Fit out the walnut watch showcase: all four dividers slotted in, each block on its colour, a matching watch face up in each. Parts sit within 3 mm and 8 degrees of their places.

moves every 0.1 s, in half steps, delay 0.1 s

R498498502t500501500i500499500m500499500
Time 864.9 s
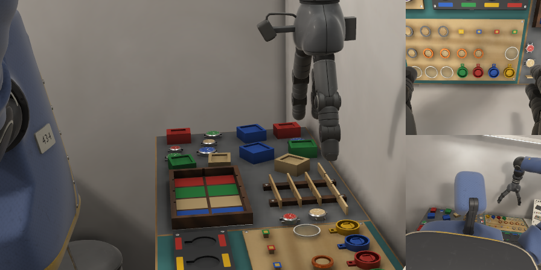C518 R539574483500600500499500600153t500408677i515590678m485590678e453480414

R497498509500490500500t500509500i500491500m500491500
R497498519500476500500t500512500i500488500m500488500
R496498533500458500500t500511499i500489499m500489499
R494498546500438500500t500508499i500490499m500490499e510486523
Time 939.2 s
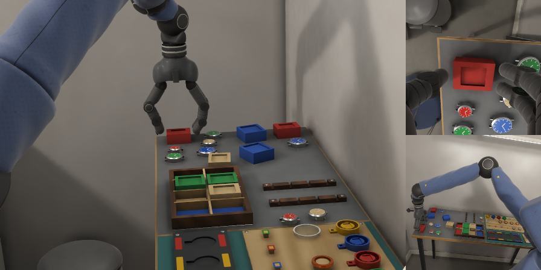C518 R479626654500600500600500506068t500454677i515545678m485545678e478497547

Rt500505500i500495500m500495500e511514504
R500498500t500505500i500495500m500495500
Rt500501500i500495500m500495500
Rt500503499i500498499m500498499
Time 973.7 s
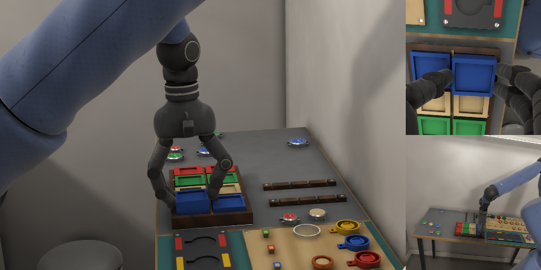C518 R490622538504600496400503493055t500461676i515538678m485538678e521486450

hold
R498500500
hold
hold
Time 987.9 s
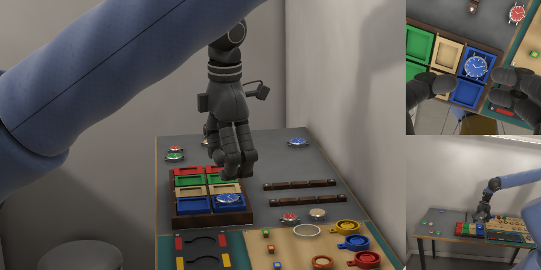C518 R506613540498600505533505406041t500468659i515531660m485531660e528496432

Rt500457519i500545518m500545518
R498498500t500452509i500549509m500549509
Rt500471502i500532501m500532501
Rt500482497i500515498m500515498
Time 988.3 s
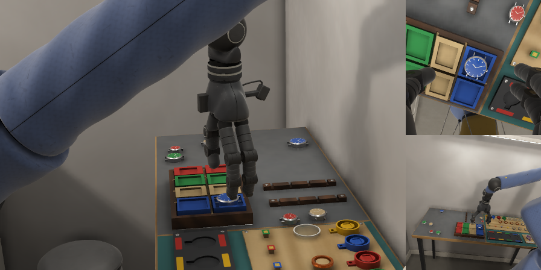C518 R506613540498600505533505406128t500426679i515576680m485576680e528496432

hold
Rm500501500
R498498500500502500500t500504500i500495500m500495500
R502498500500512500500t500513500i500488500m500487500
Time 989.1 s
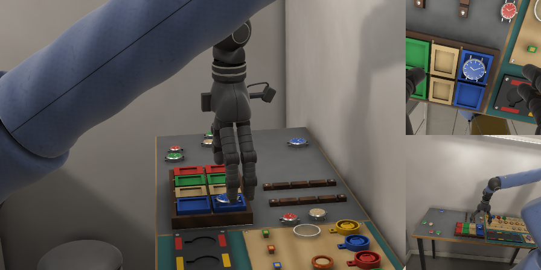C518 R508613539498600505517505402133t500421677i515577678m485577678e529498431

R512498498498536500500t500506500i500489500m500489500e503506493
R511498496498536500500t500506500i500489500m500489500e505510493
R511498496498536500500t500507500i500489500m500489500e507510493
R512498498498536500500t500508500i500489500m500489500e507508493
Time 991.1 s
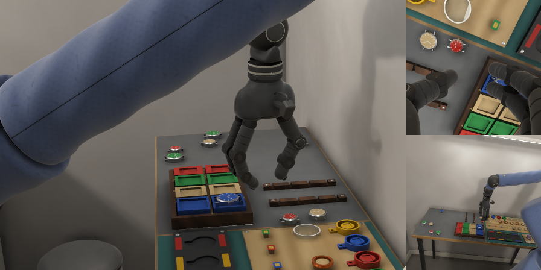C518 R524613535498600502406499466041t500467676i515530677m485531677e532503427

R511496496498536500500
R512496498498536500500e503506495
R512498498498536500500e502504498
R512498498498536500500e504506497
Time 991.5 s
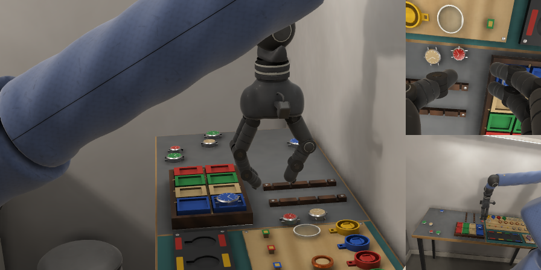C518 R527613535499600501400499493044t500466677i515532678m485533678e532505427

R511498496500536500500
R511500496500536498500
R511502496498536498500
R510502498498536500500
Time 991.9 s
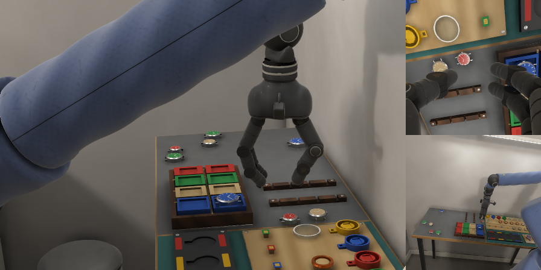C518 R530613534499600501402499521044t500466677i515532678m485533678e533506426

R510504498500536500500e504508497
R512508498500536498500
R512514498498534498500
R510526498498530500500
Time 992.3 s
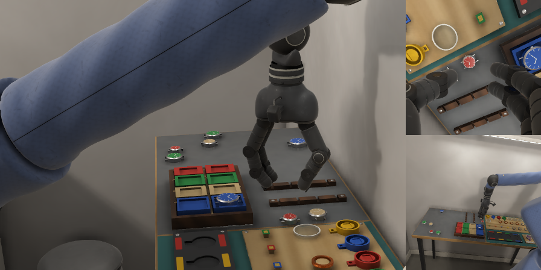C518 R533615533500600500412499547044t500466677i515532678m485533678e534507426

R506538499500522500500
R502540498500512500500
R498532498
R496516501
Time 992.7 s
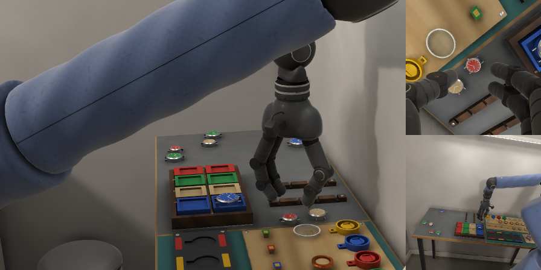C518 R535623533499600500421500562044t500466677i515532678m485533678e537512427

R498502500
hold
hold
R495500497502486498500e497498494
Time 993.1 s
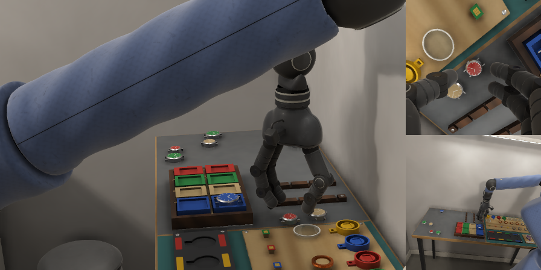C518 R535625533499600500421500562044t500466677i515532678m485533678e537514428

R495504495502472498500
R495504495500466500500
R495506497500468500500
R498508498500480500500
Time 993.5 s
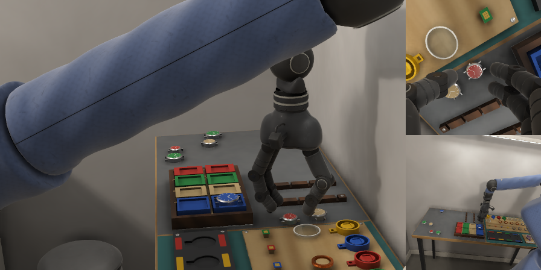C518 R535626532500600500412500547044t500466677i515532678m485533678e537513427

R498510498
R498512498
R496512501t500505500i500496500m500495500
R496508501t500512500i500488500m500488500
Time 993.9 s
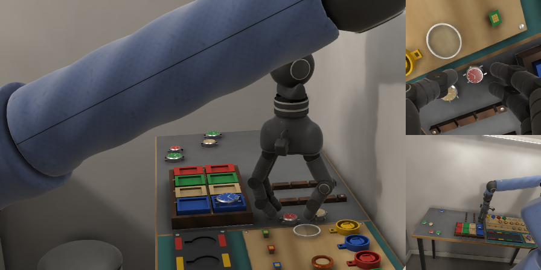C518 R535629531500600500408500539044t500466677i515532678m485533678e538515427

R498504500t500512500m500488500
Rt500502499i500499499m500498499
Rt500505498i500496499m500496498
Rt500506498m500496499
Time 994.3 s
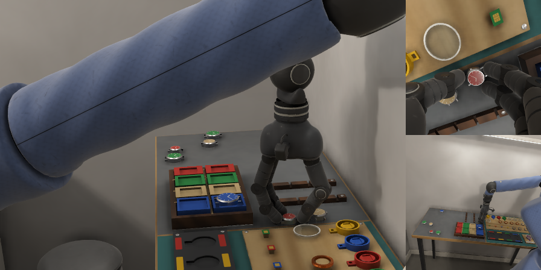C518 R535631531500600500408500540024t500477677i515523678m485523678e538515427

Ri500495500m500495500
Rt500503500i500498500m500497500
Ri500498500
Rm500497499
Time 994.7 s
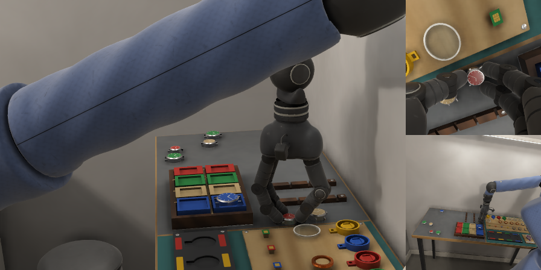C518 R535631531500600500408500540018t500480675i515521677m485520678e538515427

R496498503500512498500t500503499i500498499
R497500505500524498500e502502502
R497500505500530500500
R497498505500532500500i500498500
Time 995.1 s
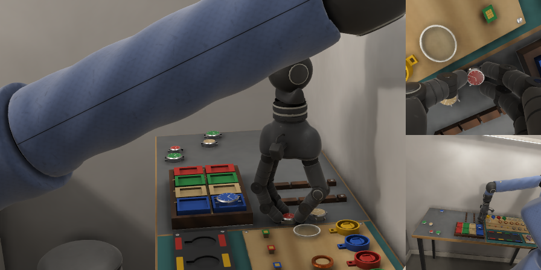C518 R535631532500600500413500550017t500481675i515520677m485520677e538515428

R497498505500534500500
R497498507500534500500e502504502
R497498507500534500500
R497498507500534500500
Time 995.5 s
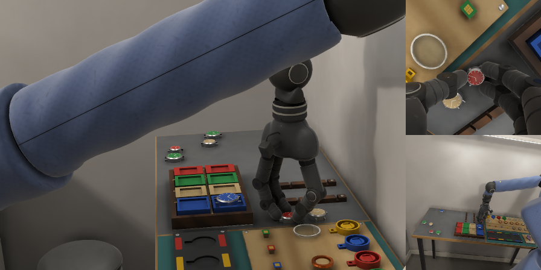C518 R534631533500600500429500570017t500481675i515520677m485520677e539516429

R497498507500534500500
R497498507500534500500
R495498507500534500500e503502504
R495498507502534500500
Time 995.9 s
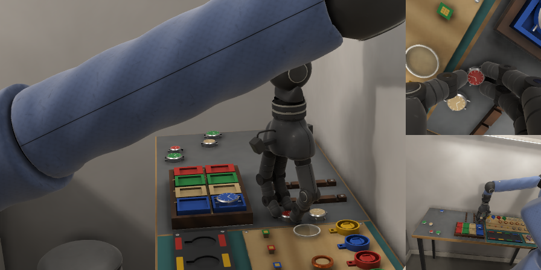C518 R534631534500600500450500586017t500481675i515520677m485520677e539517430

R497498505502532500500
R497500505500532500500
R497500505500528500500
R497498505500520500500t500502500i500499500
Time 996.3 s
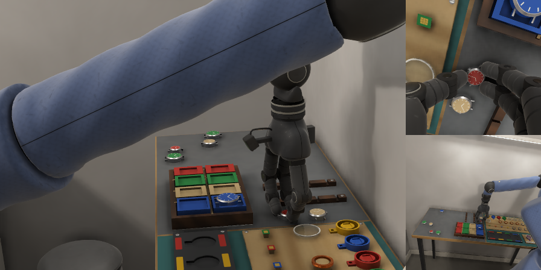C518 R534631535500600500472500596016t500481675i515519677m485519677e540517431

R498498502500512500500t500501500m500499500
Rt500499500i500501500m500501500
Rt500498500i500503500m500503500
Rt500496500i500504500m500504500
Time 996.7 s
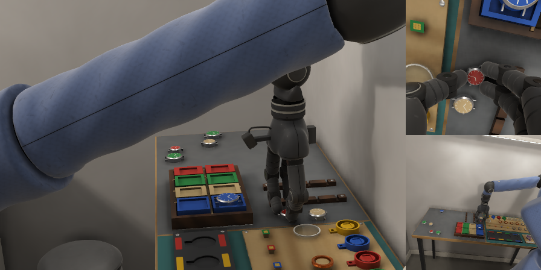C518 R534630536500600500480500598018t500480676i515520678m485520677e540518431

Rt500495500i500505500m500505500
R496498501t500493500i500505500m500505500
hold
Rt500497501m500502501
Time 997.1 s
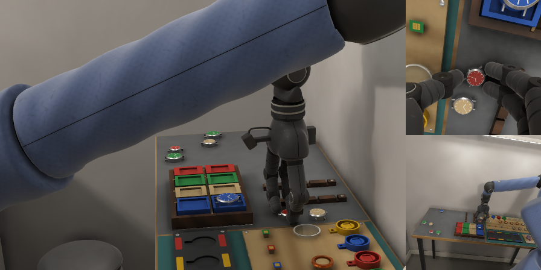C518 R534631536500600500480500598030t500474676i515526678m485526677e540518431

Rt500498501m500501501
hold
Ri500501500
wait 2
R498482500
R498464500e491482495
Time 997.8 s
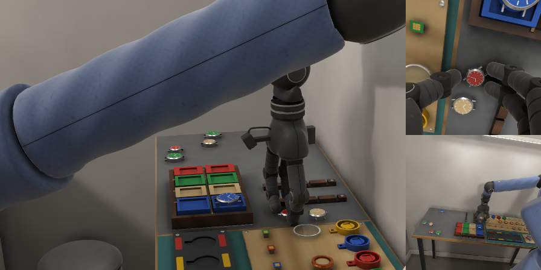C518 R534630536500600500480500598034t500471677i515528678m485527678e540518431

R498440500e479460496
R496426501e466440494
R496432501e471448495
R498448500e483470495
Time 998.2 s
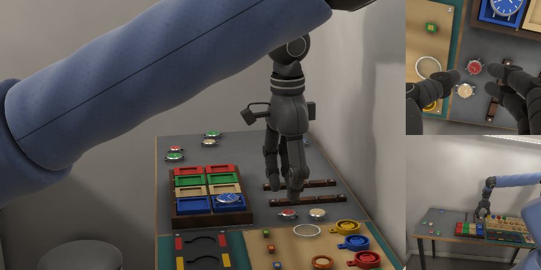C518 R534618536500600501480500598034t500471677i515528678m485527678e535509430

R500472500
hold
hold
R496498501
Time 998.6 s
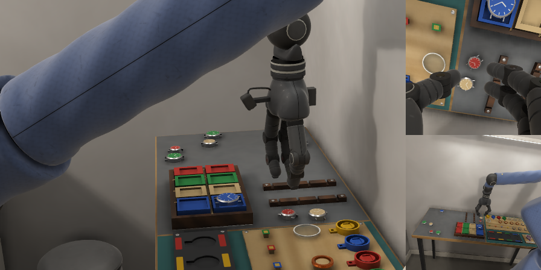C518 R534613536500600500480500598034t500471677i515528678m485527678e533505429

hold
hold
Rt500497501i500503501m500504501
Rt500483505i500518505m500518504
Rt500464506i500534505m500541505
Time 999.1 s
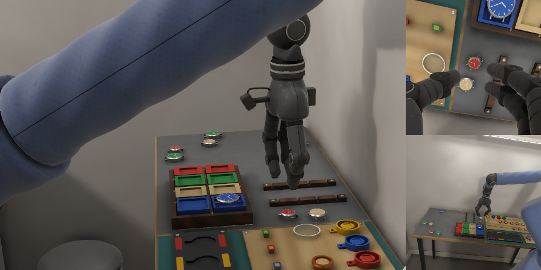C518 R534613536500600500480500598035t500470677i515528678m485528679e533505429

Rt500446500i500551501m500548501
Rt500455495i500546495m500543495
Rt500476494i500529494m500526494
Rt500488496
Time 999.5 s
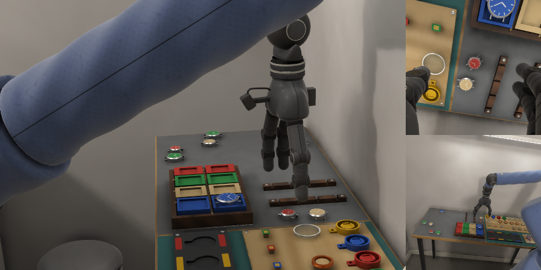C518 R534613536500600500480500598138t500418680i515578682m485578682e533505429

Ri500504499
hold
R498496500500494500500t500509500i500491500m500492500
R498496500500484500500t500514500i500488500m500488500
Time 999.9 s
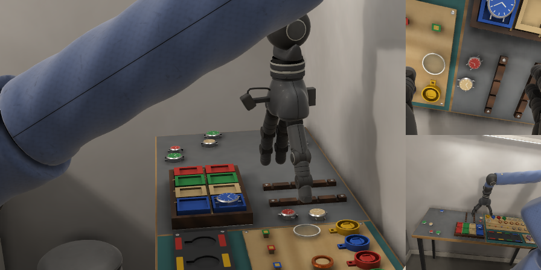C518 R534613536500600500480500598153t500406676i515591678m485590678e533505429

R498498500500476500500i500489499m500489499
R496498501500472498500t500509499i500490499m500490499
R496498501500470498500t500507500i500489500m500489500
R498498500500470500500t500507500i500488500m500488500e498496500
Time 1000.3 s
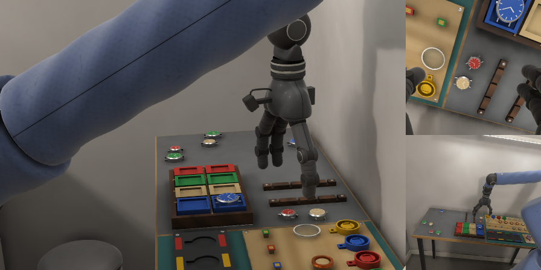C518 R534613536500600500464500593132t500421677i515576678m485575678e533504429

R498498500500470500500t500506500i500487500m500488500
R498496502500470500500t500507500i500488500m500488500
R496496503500470500500t500508500i500488500m500488500
R496498501500472500500t500508500i500488500m500488500
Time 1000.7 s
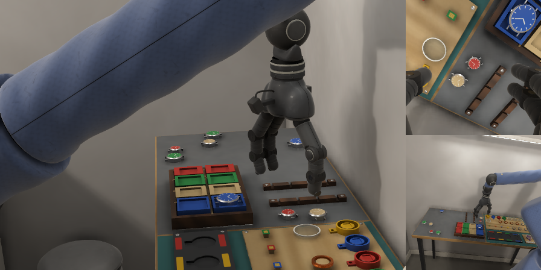C518 R534613536500600500443500582108t500430677i515561678m485561678e532503430

R498498500500472500500t500509500i500488498m500488498
R498498500500470500500t500509500i500488492m500488492
R498498502500470498500t500510500i500488487m500488487e496496503
R498498502500470498500t500510500i500488485m500488485
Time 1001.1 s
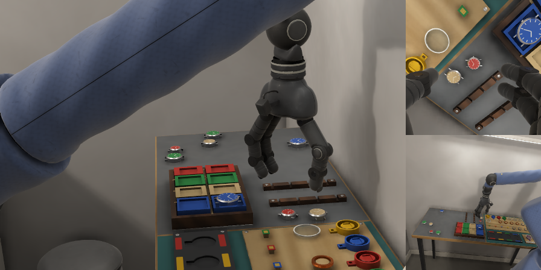C518 R534613536500600500426500568082t500441677i515545675m485545675e532503430

R496496501500472500500t500510498i500489490m500489490
R498498498500472500500t500511490i500490495m500490495
R498498500500470500500t500512485i500498499m500498499
R498498500500470500500t500512485i500496500m500496500e498496500
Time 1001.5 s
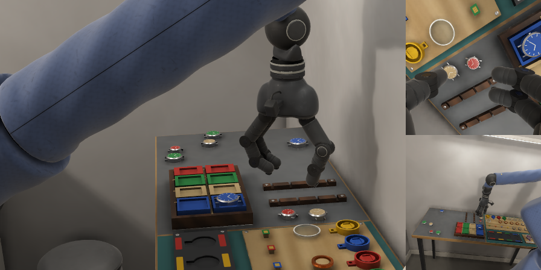C518 R534613536500600500413500549054t500454674i515530661m485530661e531502430

R498498500500472500500t500510491i500497500m500497500
R496498501500472500500t500508496
R498500502500470500500t500506499
R498500502500470498500t500495503i500498499m500498499
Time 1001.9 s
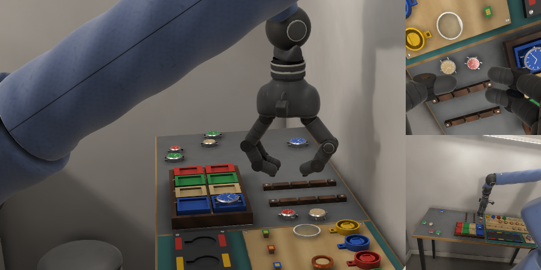C518 R534613536500600500404500529036t500468659i515526660m485526660e531501431

R498498500500470498500t500502500i500499500m500500499e498496500
R496498501500470500500i500501500
R498498500500472500500i500501500m500501500
R498500500500472500500
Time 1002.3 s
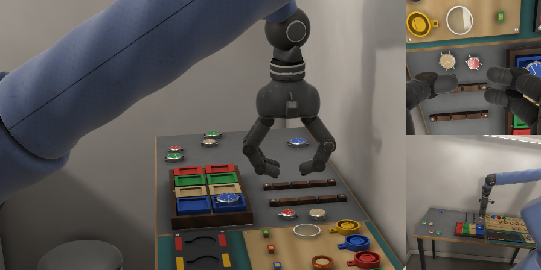C518 R534614537500600500400500505033t500470659i515525660m485526659e530500431

R498500500500470500500t500501500
R498500500500470500500e498498500
R498500500500472500500
R496500503500472500500
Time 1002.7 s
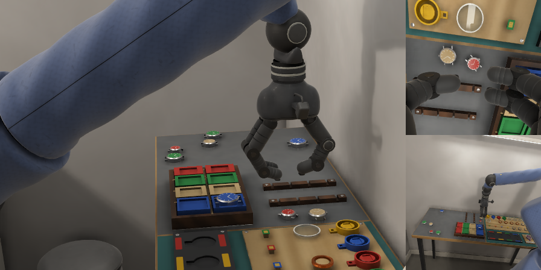C518 R534615537500600500401500483032t500472659i515526660m485526660e530499432

R496500503500470500500
R498500500502470500500
R498502500502470500500e500498498
R498502500500470498500
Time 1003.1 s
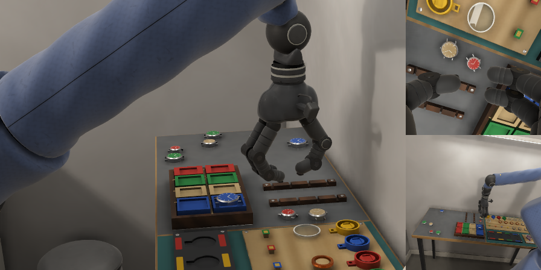C518 R534615537500600500408500461031t500472659i515526660m485526660e529499432

R496502501500472498500
R496504501500472500500
R498506500500470500500
R498506500500470500500
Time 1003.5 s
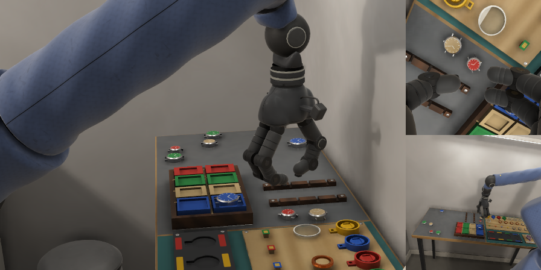C518 R534617537500600500419500442031t500472659i515526660m485526660e529498433

R498514500500474500500
R498524500500480500500e522536500
R498534500500488500500e530548499
R498540500
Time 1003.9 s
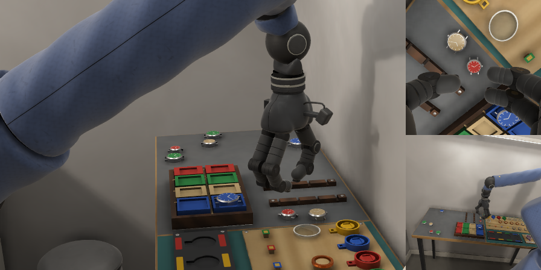C518 R534620537500600499432500427031t500472659i515526660m485526660e531501433

R496538501
R496532501
R496522499
R498508500
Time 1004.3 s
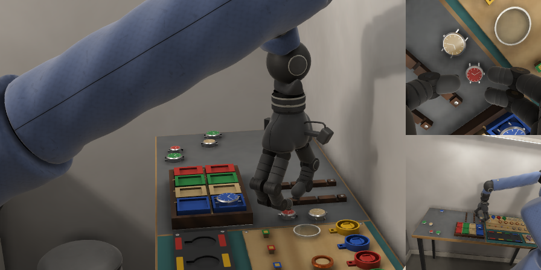C518 R534629537500600499433499425031t500472659i515526660m485526660e535507435

hold
hold
hold
R498510498
R498522498
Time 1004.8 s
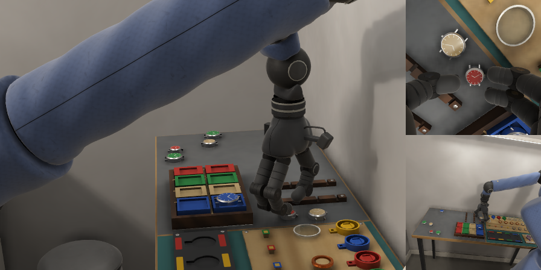C518 R534630537500600500433500426031t500472659i515526660m485526660e535508435

R498522500
R498514500t500504500i500496500m500497501
R498508500t500502499i500499500m500499500
R498504500t500503500i500497500m500497500e509520494
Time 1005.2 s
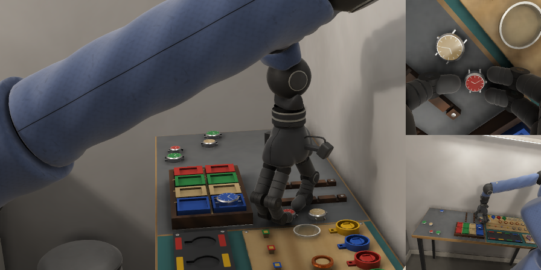C518 R534635537500600500433500425030t500473659i515525660m485526660e537510436

Rt500500499i500499500m500499500e509520494
Rt500502499i500498499m500498499
Rt500504499i500496499m500497499
Rt500504499m500497499
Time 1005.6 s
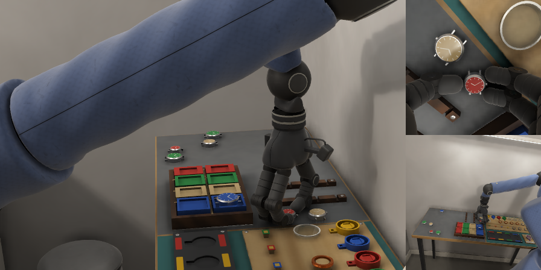C518 R534636537500600500433500426026t500475658i515523659m485523660e538513435

Rm500497499
Rt500503499i500498499m500497499
Ri500498500
R496496501m500497500
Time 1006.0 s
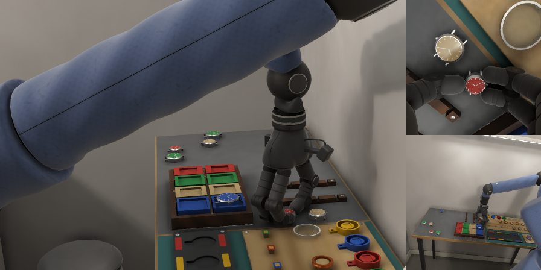C518 R534636537500600500433500426020t500479657i515520659m485521659e538513435

Ri500498500
R498496500t500503499i500497499m500496499
hold
Rt500504499
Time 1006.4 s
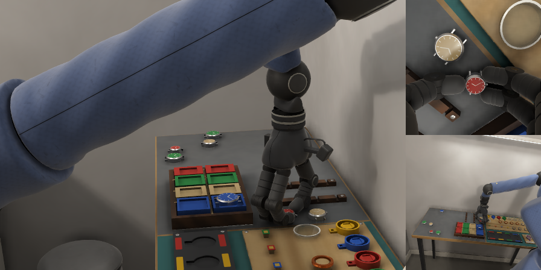C518 R534636537500600500433500425019t500479657i515519659m485520659e538513435

R498494500m500496499
R496476501
R494454503500498500500
R485432519500490500500i500497499
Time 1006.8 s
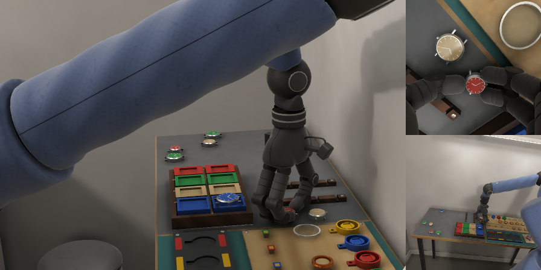C518 R534634537500600500433500426018t500479658i515519659m485520660e538512435

R470424540500482500500e478456528
R451442567500470498500e480454560
R438470588500460498500e485466588
R433488595500458500500e487478600
